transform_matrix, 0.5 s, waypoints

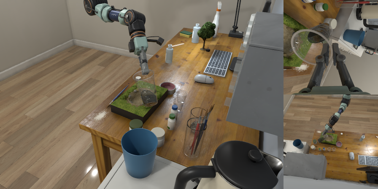R 324 -415 212, 25 -70 -68, 22 -64 74, 7. Base. Camera 368 -1179 624, -6 82 -57, 100 8 0
matrix: 0.944 0.222 0.246 0.324 0.331 -0.638 -0.695 -0.415 0.003 0.737 -0.676 0.212; gripper: 0.007
base: 0.000 0.000 0.000

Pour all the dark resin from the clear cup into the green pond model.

matrix: 0.941 0.176 0.288 0.318 0.337 -0.488 -0.805 -0.400 -0.001 0.855 -0.519 0.196; gripper: 0.000
